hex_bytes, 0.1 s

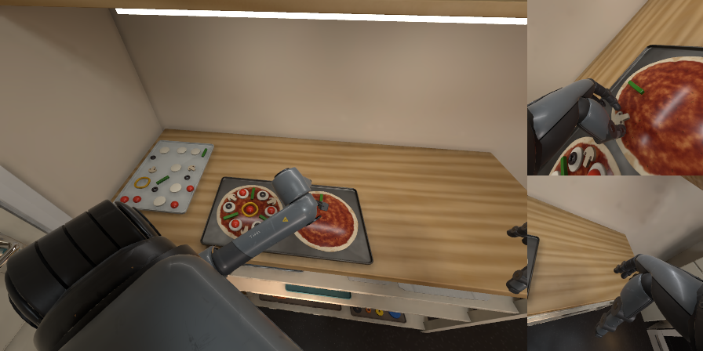R 446 358 129, 0 100 0, 71 0 71, 96, tips 17 -13 122, 29 106 123, 6 107 125, -18 107 121. L 121 564 392, 1 100 0, -40 0 -92, 16, tips 17 -24 123, 26 -70 125, 6 -45 66, -13 -42 59. Base. Head 38 48. Camera 1452, 0 74 67, 100 0 0

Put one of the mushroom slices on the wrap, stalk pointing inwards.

8008008008008008000008008008008008008008008008008008008008017FF7BE800800800C2A8008398008027D080080080D8287FF80E826800800800800800
